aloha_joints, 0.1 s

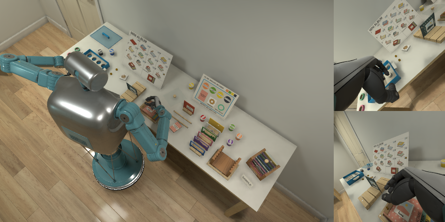R joints -20 39 -2 118 89 -41 8, 332 -173 928, -9 86 -51, 100 9 -2, 12, tips 15 33 125, 21 60 126, 5 60 125. L joints 53 102 -82 137 44 -31 43, 323 361 973, 0 0 -100, -96 29 0, 16, tips 17 -25 106, 17 -69 108, 7 -44 74. Torso joints 379. Base. Camera -444 -681 2438, 44 20 -87, 43 -90 1
[0.931, 1.774, -1.423, 2.384, 0.765, -0.546, 0.742, 0.17, 0.017, -0.025, 0.106, 0.017, -0.069, 0.108, 0.007, -0.044, 0.074, -0.341, 0.684, -0.037, 2.055, 1.551, -0.714, 0.139, 0.13, 0.015, 0.033, 0.125, 0.021, 0.060, 0.126, 0.005, 0.060, 0.125, 0.379, 0.000, 0.000, 0.000]

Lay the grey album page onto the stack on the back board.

[0.931, 1.775, -1.422, 2.384, 0.767, -0.545, 0.741, 0.16, 0.017, -0.025, 0.106, 0.017, -0.068, 0.108, 0.007, -0.044, 0.074, -0.332, 0.518, -0.034, 2.150, 1.257, -0.760, 0.326, 0.13, 0.015, 0.033, 0.125, 0.021, 0.060, 0.126, 0.005, 0.060, 0.125, 0.379, 0.000, 0.000, 0.000]
